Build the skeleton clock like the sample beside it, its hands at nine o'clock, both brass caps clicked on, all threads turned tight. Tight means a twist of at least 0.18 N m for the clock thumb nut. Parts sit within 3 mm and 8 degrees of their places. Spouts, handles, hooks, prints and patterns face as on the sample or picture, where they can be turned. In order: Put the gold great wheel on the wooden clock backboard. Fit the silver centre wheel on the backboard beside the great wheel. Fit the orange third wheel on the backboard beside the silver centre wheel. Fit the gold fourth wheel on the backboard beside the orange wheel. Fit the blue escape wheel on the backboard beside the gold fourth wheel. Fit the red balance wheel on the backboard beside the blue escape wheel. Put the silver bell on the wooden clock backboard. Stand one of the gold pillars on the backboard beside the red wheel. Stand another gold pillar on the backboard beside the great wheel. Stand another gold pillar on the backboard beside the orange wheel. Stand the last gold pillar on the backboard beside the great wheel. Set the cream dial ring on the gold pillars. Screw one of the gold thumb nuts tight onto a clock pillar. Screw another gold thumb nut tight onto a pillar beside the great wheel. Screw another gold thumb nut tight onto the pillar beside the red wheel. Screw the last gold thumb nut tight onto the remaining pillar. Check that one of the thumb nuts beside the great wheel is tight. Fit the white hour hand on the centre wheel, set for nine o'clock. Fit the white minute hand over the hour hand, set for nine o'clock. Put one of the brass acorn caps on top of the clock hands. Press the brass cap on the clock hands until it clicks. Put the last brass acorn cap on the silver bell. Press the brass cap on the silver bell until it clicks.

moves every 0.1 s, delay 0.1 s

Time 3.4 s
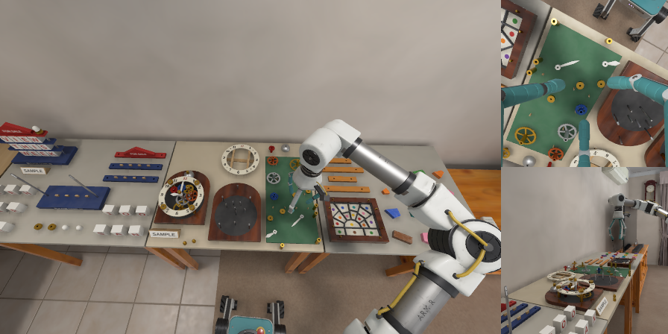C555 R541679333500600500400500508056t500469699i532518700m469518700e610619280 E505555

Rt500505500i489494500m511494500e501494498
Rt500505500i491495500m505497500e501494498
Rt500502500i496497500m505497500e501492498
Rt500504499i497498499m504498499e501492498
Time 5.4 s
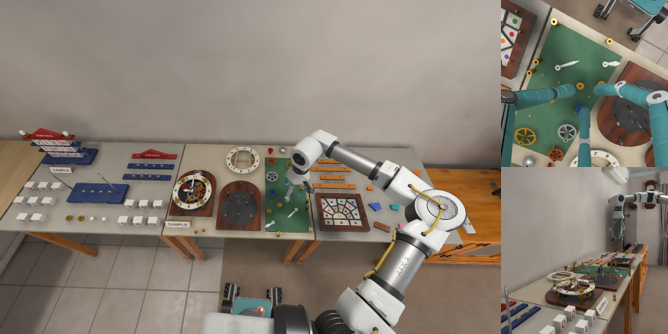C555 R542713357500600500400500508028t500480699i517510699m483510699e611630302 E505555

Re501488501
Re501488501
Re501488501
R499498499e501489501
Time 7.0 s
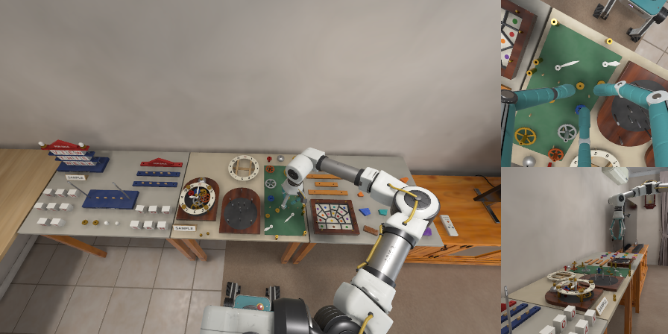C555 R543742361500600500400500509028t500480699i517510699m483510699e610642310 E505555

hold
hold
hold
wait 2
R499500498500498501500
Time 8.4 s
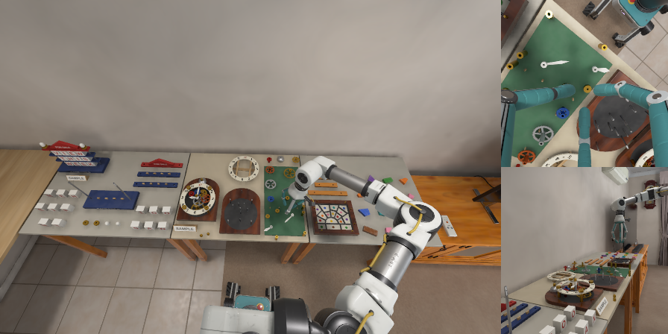C555 R546752358483598495403483485028t500480699i517510699m482510699e620658303 E505555

R525522490504483512500e526537465
R533524488505482511500e527536459
R541524487507482510500e526531455
R548524484508482509500e525527451
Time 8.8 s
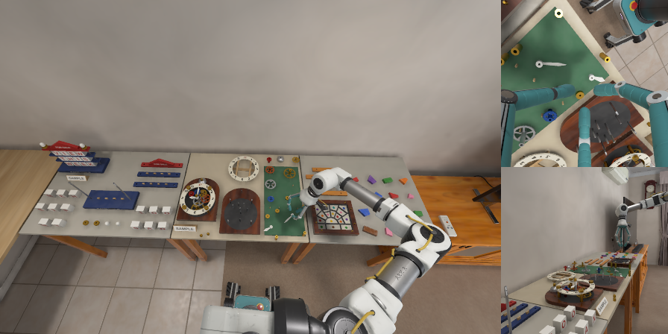C555 R556760355470595495412471463028t500479699i517510699m482510699e629670289 E505555

R555524480510482507500e524522447
R562523477511481504500e522516445
R568521473512481501500e520510443
R572518470512480499500e518501443
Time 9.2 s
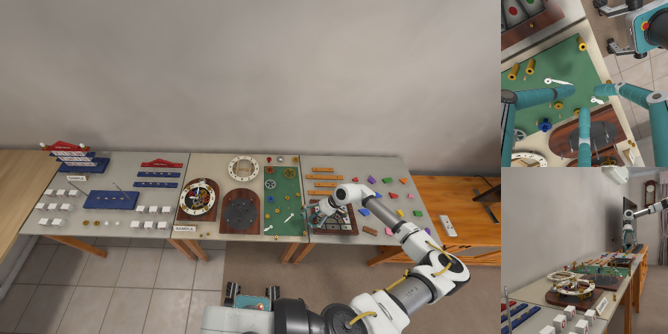C555 R577769348465594500425471440028t500479699i517510699m482510699e637677270 E505555

R576515466511480496500e515496446
R578510464511479494500e513487448
R578504462510478492500e510484452
R577499461509478490500e508477456
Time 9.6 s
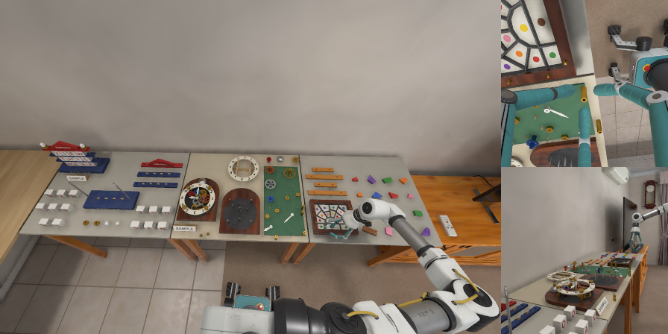C555 R605774336470595504442485420028t500479699i517510699m482510699e642673251 E505555

R574494460507477489500e505474462
R570490462505477488500
R564485465504477488500
R558482469503478488500
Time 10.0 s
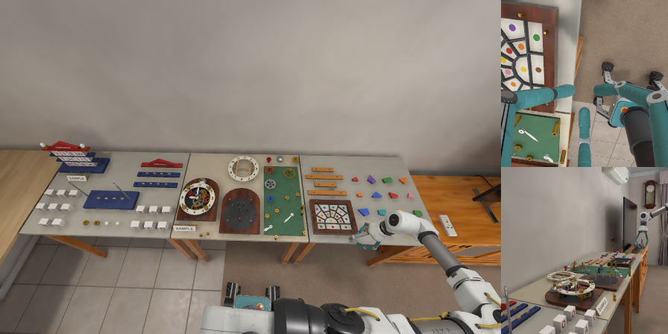C555 R632771323482598505466498406028t500479699i517510699m482510699e643663238 E505555

R552480472502479489500
R545480476500481490500
R537481480499483491500
R530484482498485492500e498478498
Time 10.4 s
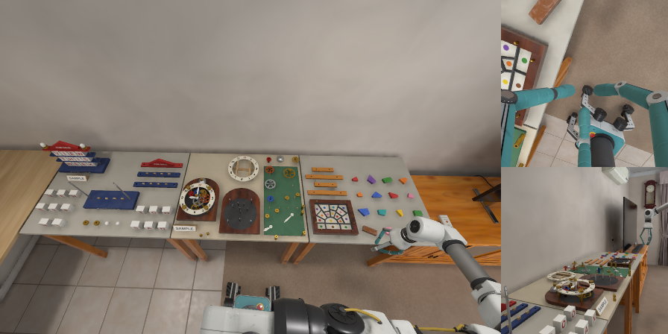C555 R651765314493600503490502401028t500479699i517510699m482510699e643654232 E505555

R523487485498488494500e498475501
R516490488498490495500
R510492492
R504496496499497498500
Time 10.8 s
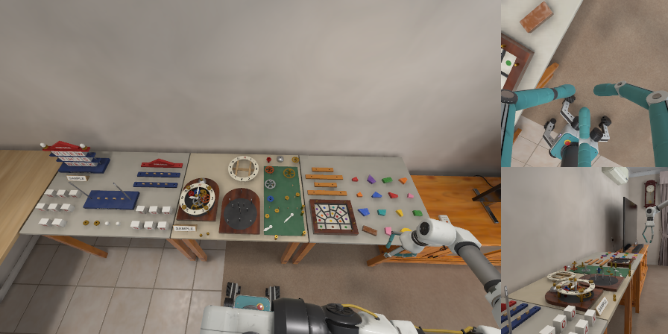C555 R658762310499600500502500400028t500479699i517510699m482510699e642647231 E505555

hold
hold
hold
hold
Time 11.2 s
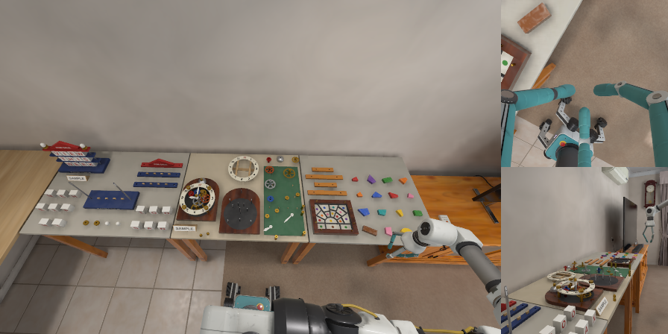C555 R659761309500600499503499400028t500479699i517510699m482510699e642647232 E505555

R498498499 B501500502
B502498508
B505496518
B509494530
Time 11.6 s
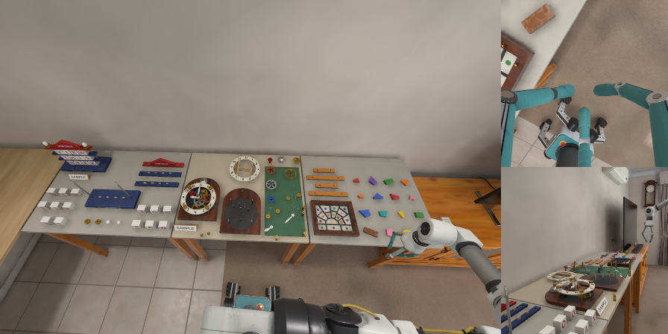C555 R659761310500600500503500400028t500480699i517510699m482510699e643647231 E505555

B513492540
B515490549
B518488558
B520487565
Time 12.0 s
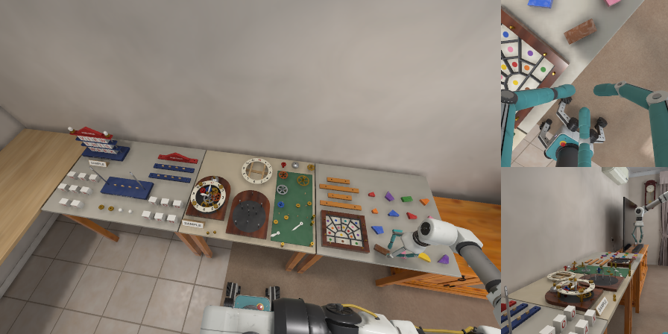C555 R659761310500600500503500400028t500479699i517510699m482510699e643647232 E505555

B522487570
B524486575
B525486578
B525485579
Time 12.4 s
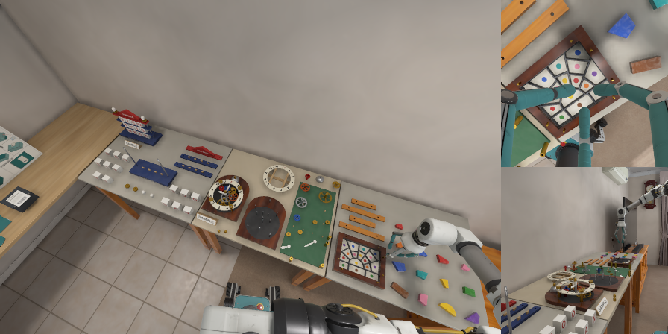C555 R659761310500600500503500400028t500479699i517510699m482510699e641647226 E505555

B524485578
R498498499501500500500 B523486576
B522487572
B521487566
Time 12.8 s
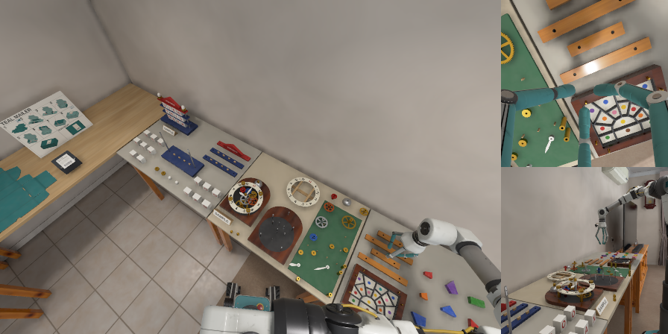C555 R658762309500600500503500400028t500479699i517510699m482510699e641646231 E505555

B519488560
B516490552
B513492543
B510493533
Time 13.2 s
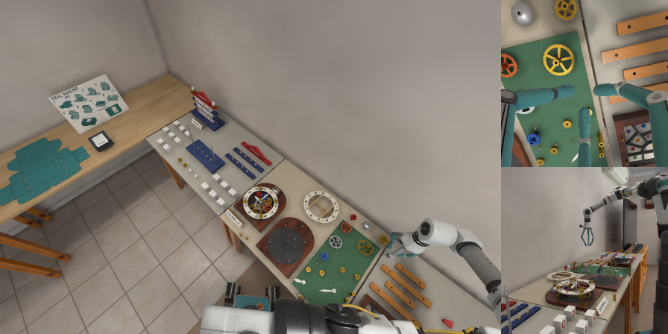C555 R658762309500600500503500400028t500479699i517510699m482510699e641646231 E505555

B507495523
B503498512
hold
hold
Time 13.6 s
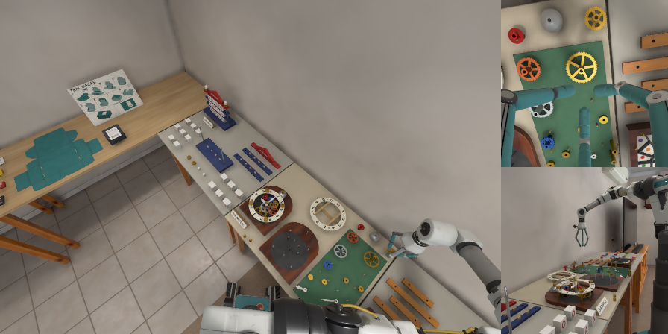C555 R658762309500600500503500400028t500479699i517510699m482510699e641646231 E505555

hold
hold
hold
E490503
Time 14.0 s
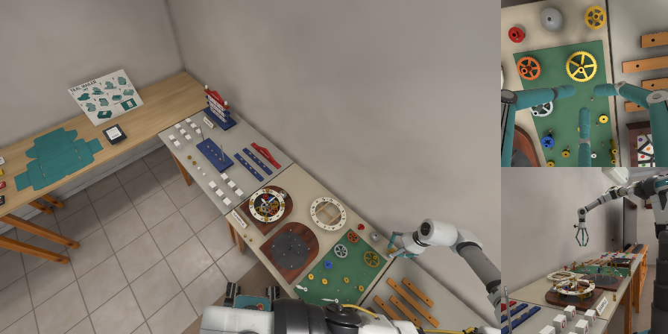C555 R659761309500600500503500400028t500479699i517510699m482510699e642646231 E505555

E466509
E432518
E401526
E382532
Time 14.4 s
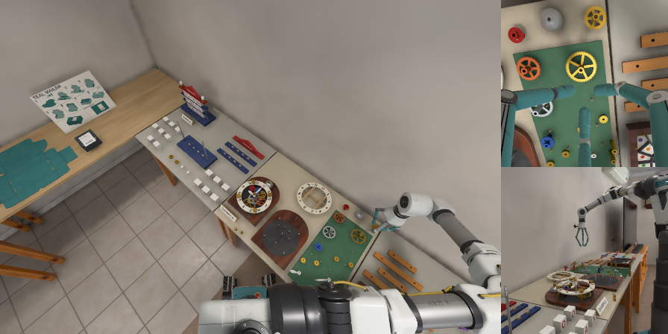C559 R636760345500600500526500404028t500479699i517510699m482510699e638645265 E492559

E380532
E395528
E426520
hold
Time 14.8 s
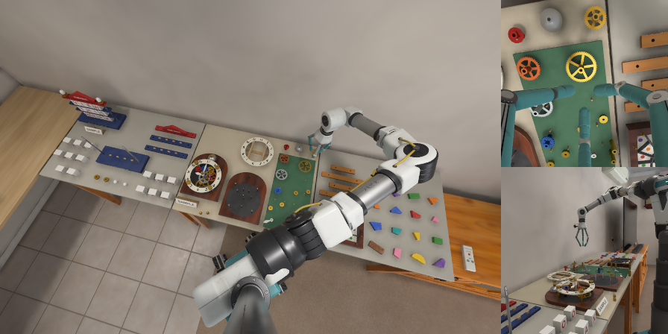C566 R577758394500600500564500423028t500479699i517510699m482510699e612643322 E467565

R500498498
hold
hold
hold
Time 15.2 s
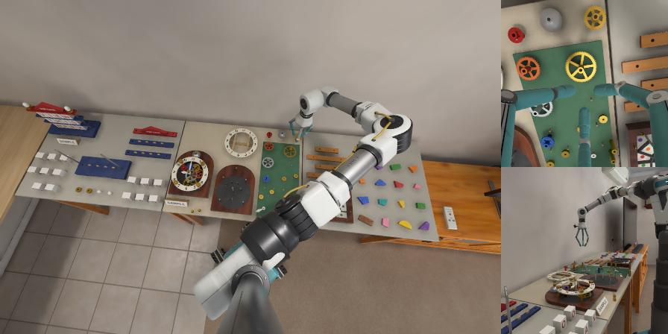C567 R561758401500600500571500430028t500479699i517510699m482510699e603643333 E461567

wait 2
R499494499
R498494499
R497513500
R496539501
R496559501
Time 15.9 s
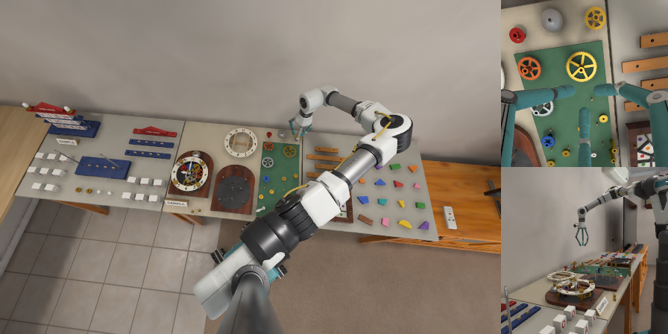C567 R561760401500600500571500430028t500479699i517510699m482510699e602646335 E461567

R496562502
R497554500
R497543499
R498525499
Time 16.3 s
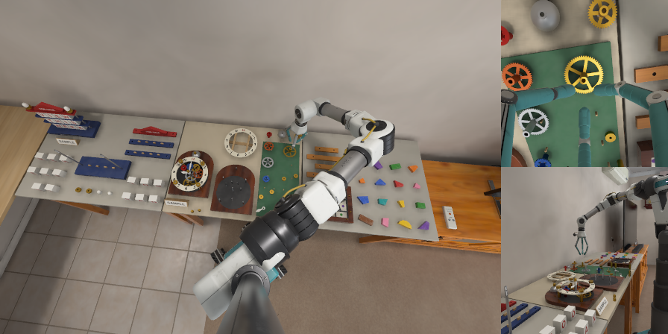C567 R560781402500600499571500430028t500479699i517510699m482510699e599660338 E461567

hold
hold
hold
hold
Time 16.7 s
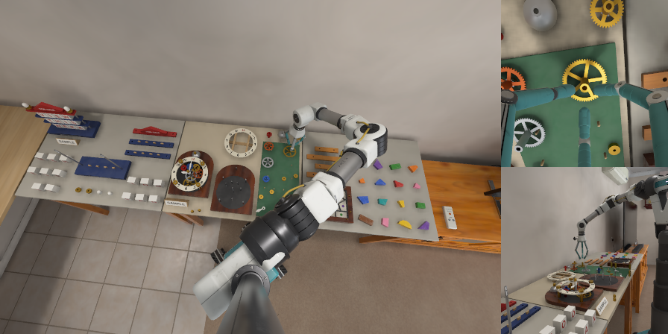C567 R559786402500600500571500430028t500479699i517510699m482510699e599663338 E461567

hold
hold
R499498498
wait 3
R499508499
R500518499
R500527499
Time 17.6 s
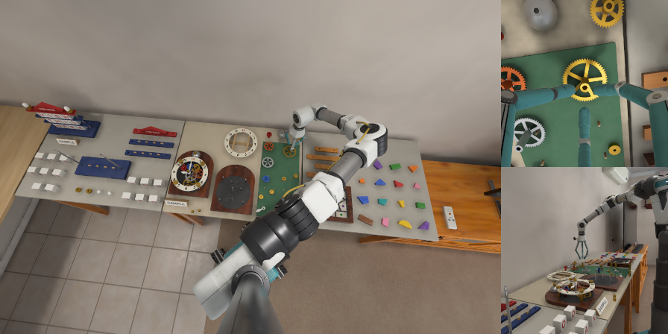C567 R559788402500600500571500430028t500479699i517510699m482510699e598665339 E461567

R500528499500500499500
R500523498
R500516498
R500508498
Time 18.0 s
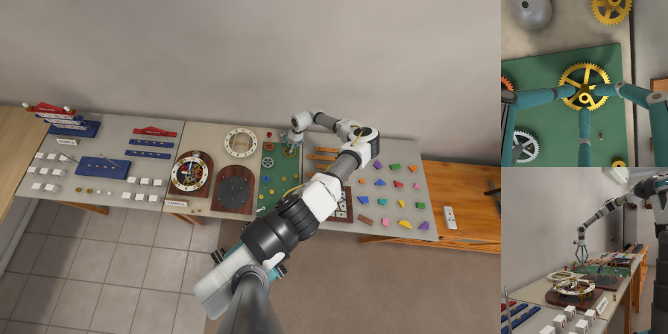C567 R559797402500600500571499430028t500479699i517510699m482510699e596672340 E461567

hold
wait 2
Rt500502500i498499500m502499500
Rt500505500i496498500m504498500
hold
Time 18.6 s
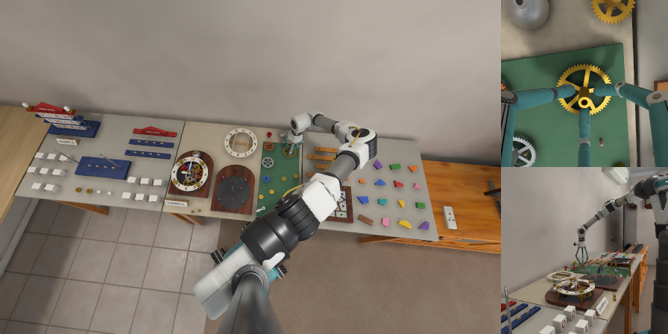C567 R559799402501600500571499430026t500481699i517510699m483510699e596672340 E461567

Rt500504500i496498500m504498500
Rt500504500i496498500m504498500
Rt500504500i496498500m504498500
Rt500504500i496497500m504498500
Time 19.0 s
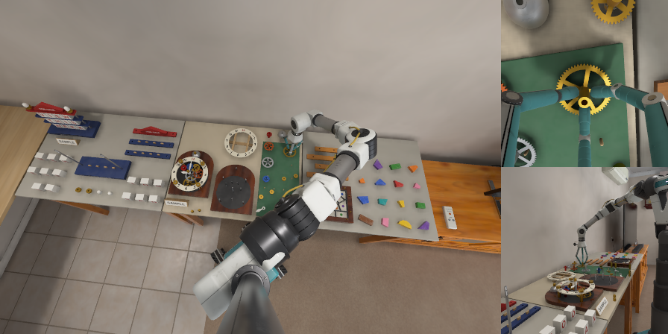C567 R559799402501600500571499430014t500487699i512507699m488507699e596672340 E461567

Rt500501500i496497500m500499500
Rt500502499i497498499m503498499
Rt500506498i493496497m507496497
Rt500505499i496498498m506497498
Rt500504499
